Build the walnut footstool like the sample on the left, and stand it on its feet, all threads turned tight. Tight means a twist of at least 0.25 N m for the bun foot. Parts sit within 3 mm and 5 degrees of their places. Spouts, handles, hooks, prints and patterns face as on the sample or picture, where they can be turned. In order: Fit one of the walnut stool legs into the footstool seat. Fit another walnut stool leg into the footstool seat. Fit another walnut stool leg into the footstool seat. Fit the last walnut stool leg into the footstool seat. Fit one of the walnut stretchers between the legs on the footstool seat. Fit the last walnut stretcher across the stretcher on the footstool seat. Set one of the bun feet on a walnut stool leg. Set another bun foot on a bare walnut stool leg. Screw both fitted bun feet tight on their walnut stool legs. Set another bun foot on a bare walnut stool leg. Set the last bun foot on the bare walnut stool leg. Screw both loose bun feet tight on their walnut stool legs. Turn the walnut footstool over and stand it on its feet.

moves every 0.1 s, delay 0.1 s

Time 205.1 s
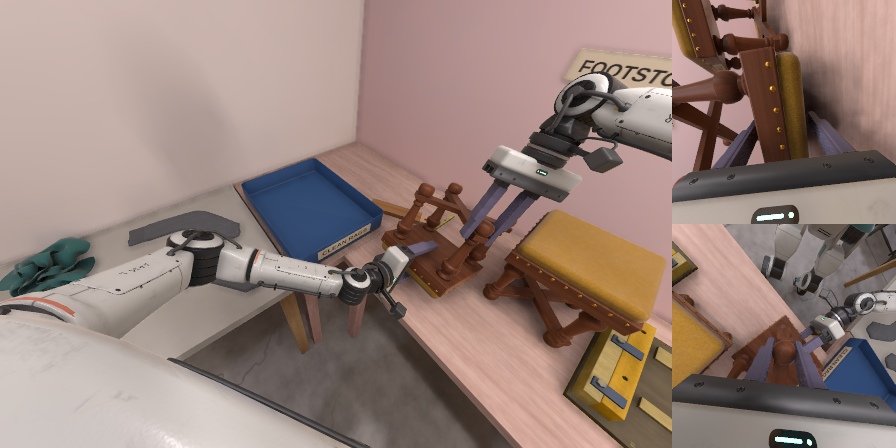C546 R568589325470593481406475524036e599524264 L560629342579535551471594481088e436581306

L515507510
L508504505
hold
hold
L500500500500500500460
L500500501500500500460
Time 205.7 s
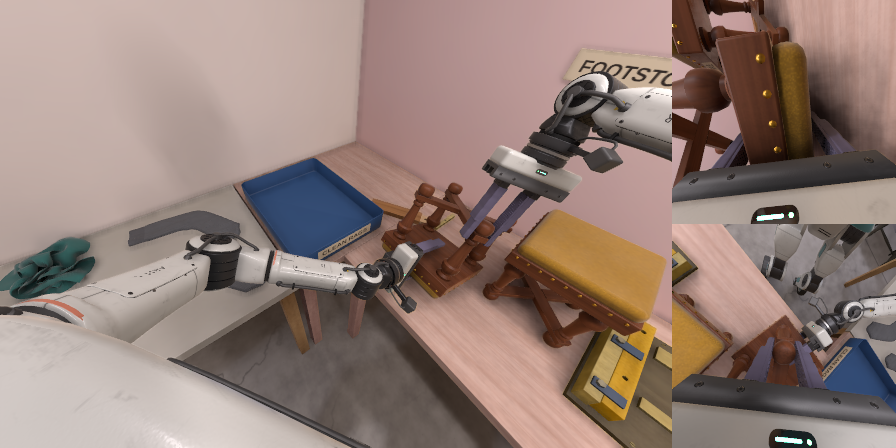C546 R568589325470593481406475524036e599524264 L564631345578535551471594481088e441582305

L500500500500500500460
L500500500500500500460
L500499500500500500460
L500499500500500500490
L500499500500500500490
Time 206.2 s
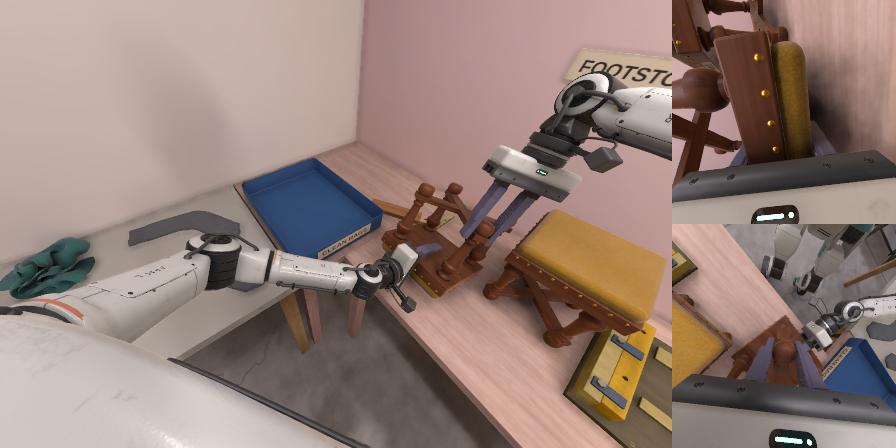C546 R568589325470593480406474524036e599524264 L564631345578535551471594480058e441582305

L500499500500500500490
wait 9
R500500501500500500522
hold
hold
hold
L500498500
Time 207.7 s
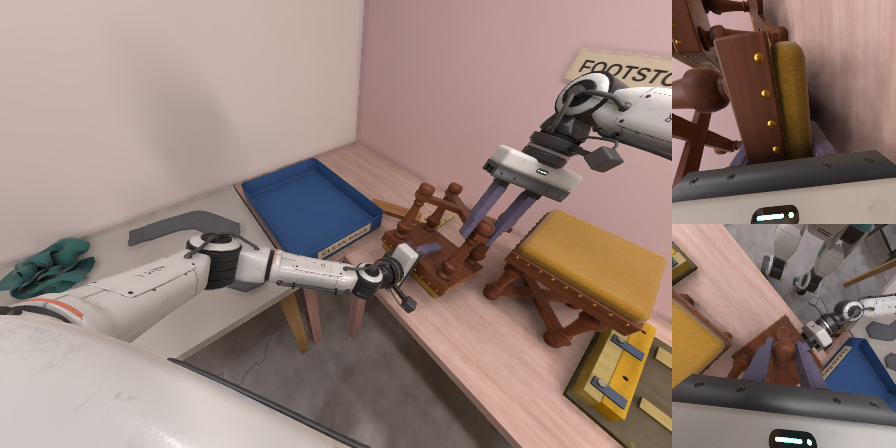C546 R568589325469593481406474524050e598524264 L564631345578535551471594481058e441582305

hold
R502493500
R506482503 L501498499
R509470504 L501497499
R511461503501500499500
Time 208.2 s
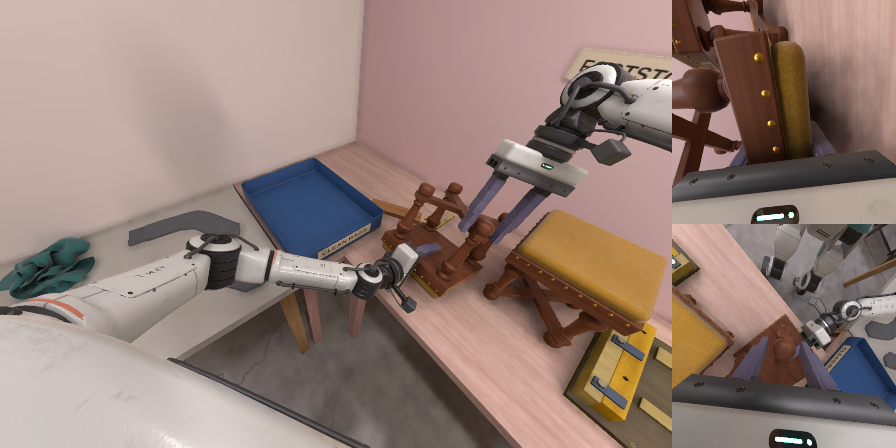C546 R569586326469593481406474524058e597522264 L564631345578535551471594480058e441582305

R510465494502500496500
R505481480503500493500 L500495498
R501492471505500492500e528481467 L499494498
R499496464506500491500e529481461 L497492499
R497497457507500490500 L494491500
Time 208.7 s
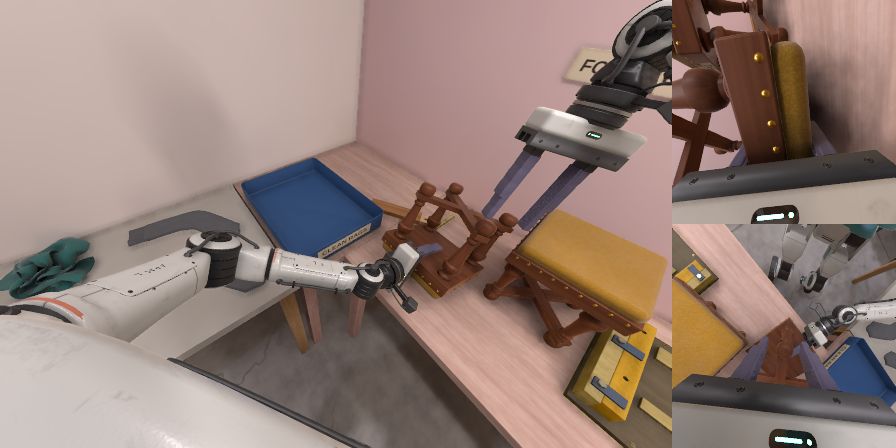C546 R573572318480597487404483523058e606510251 L564630344578537551469593480058e440580306

R496498455507500489500 L492491501
R497499457506500490500 L490494500
R497499465504500492500 L488490502505502501500
R498499474503500494500 L484486507511504505500
R498500485501500496500 L484483511515506506500
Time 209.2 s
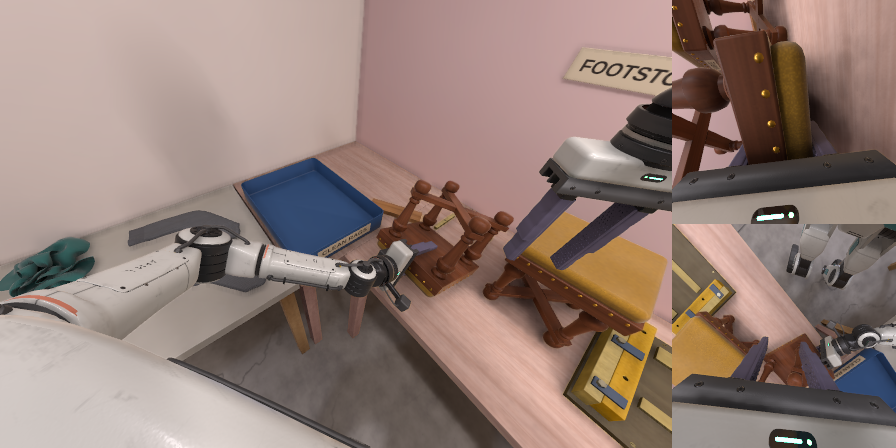C546 R572571298497600499403497522058e615506235 L559628345578537551468593482058e436579308

R499500494 L484485512516506505500
L485486512516506504500
L486487512516505504500e489493503
L489487512517505504500e490496501
L491489511517505503500e491502498
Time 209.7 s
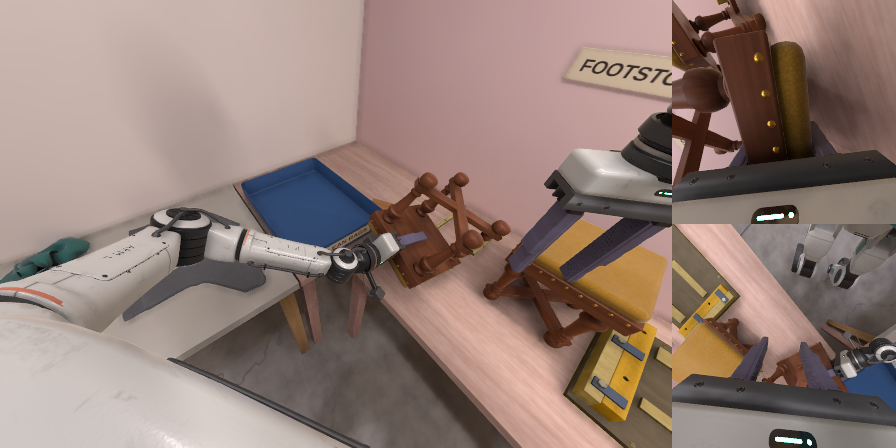C546 R572571294500600500403500522058e616505233 L551622351580532552456589514058e428571311

L492490512517504502500e493505496
L494490512517503501500e495506496
L497490510518503501500e499507496
L498492510518502501500
R500499499 L499492510517502502500
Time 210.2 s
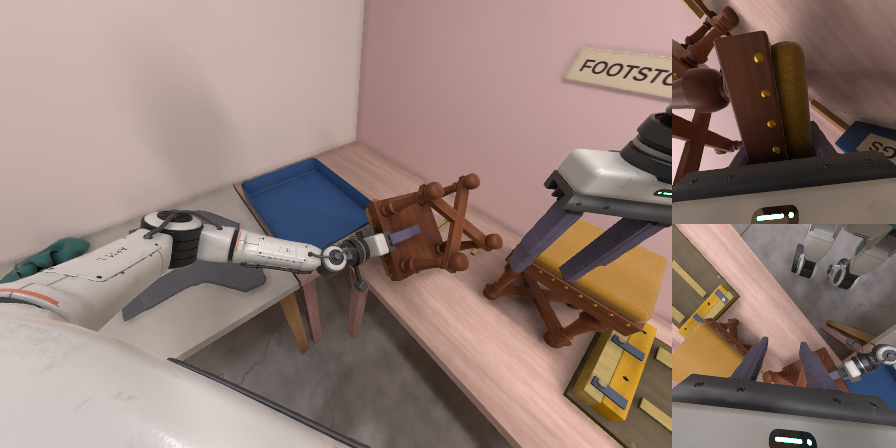C546 R572571294500600499402500522058e616505233 L547618357582519553452574547058e425573310

L499493508517502502500
L500493508517501502500
L499495507516501503500
L498495506516501503500
L498496505516500504500
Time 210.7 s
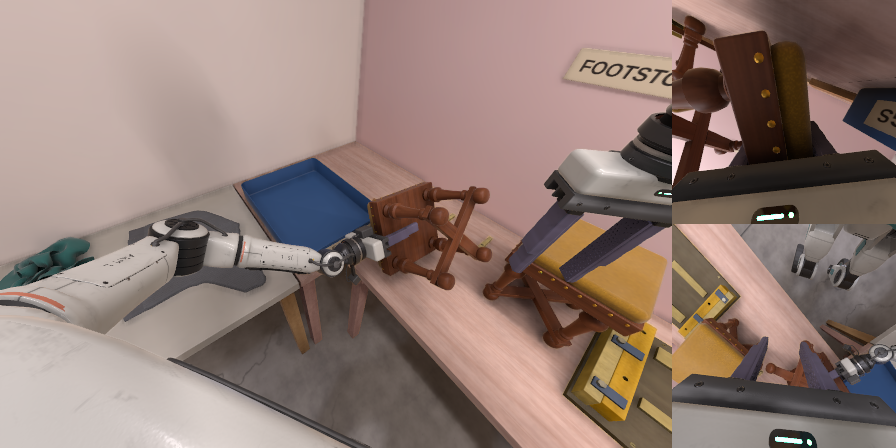C546 R572571294500600499402500522058e616505233 L547617362584507555450550571058e427576308

L499497503515500505500
L499497503514500505500
L498496503514500505500
L499497501514500507500e503496503
L499496500513500507500
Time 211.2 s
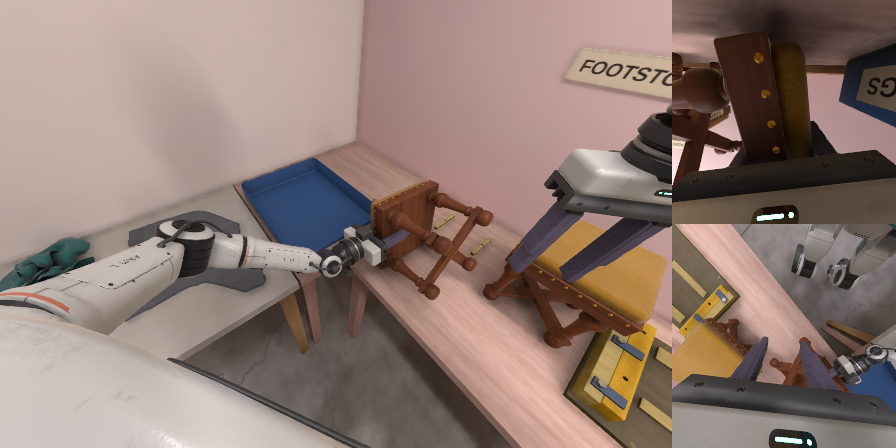C546 R572571294500600500402500522058e616505233 L546617365584501555446518582058e429577308

L500493500513500507500
L500487499513500507500
L500479499513500507500
L501474498513500507500
L501474497513501506500
